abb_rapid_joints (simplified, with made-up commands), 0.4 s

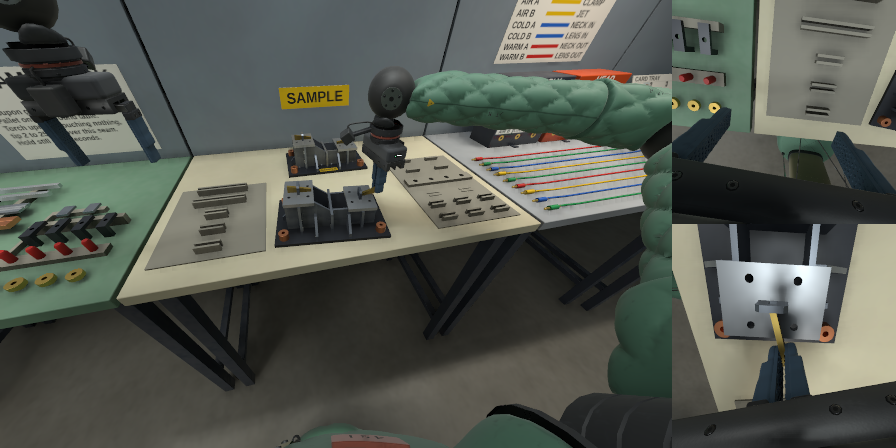R joints 105 54 -93 125 -78 93 -32, 607 -193 79, 0 0 -100, 97 24 0, 5. L joints 143 62 -121 124 -62 92 53, 572 312 213, 0 0 -100, -4 -100 0, 110. Torso joints 477. Camera 143 -12 389, 73 -12 -67, -16 -99 0
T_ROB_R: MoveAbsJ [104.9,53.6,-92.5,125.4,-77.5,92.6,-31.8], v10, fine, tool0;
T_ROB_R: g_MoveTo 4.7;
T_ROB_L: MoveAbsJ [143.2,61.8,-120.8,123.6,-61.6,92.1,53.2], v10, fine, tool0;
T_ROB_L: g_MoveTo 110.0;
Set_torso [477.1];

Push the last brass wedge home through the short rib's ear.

T_ROB_R: MoveAbsJ [105.9,53.7,-93.5,126.5,-77.3,92.0,-18.8], v30, fine, tool0;
T_ROB_R: g_MoveTo 0.0;
